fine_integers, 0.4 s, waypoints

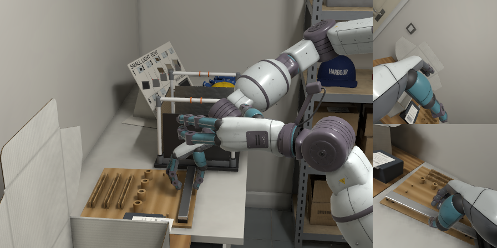R 678 -387 833, 2 16 -99, 99 -13 0, 35, tips 21 31 153, 34 86 155, 9 86 155. L 633 106 1258, 38 -92 -9, -92 -39 6, 119, tips 21 13 152, 30 -130 154, 6 -130 154. Base. Camera 723 1174 1685, -3 -92 -38, -100 3 -1
67799,-38748,83331,-22777,-19975,-1900,3500,2138,3064,15305,3355,8572,15475,895,8637,15462,63312,10625,125845,15925,-10004,13935,11900,2141,1350,15195,2993,-12956,15361,579,-13007,15449,0,0,0

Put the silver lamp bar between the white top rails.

67777,-38671,81556,-22890,-19993,-1829,2240,2148,3614,15305,3356,7660,15479,893,7855,15462,63329,10612,125918,15917,-10011,13946,11900,2133,1348,15195,2994,-12955,15362,579,-13005,15450,-2,0,0
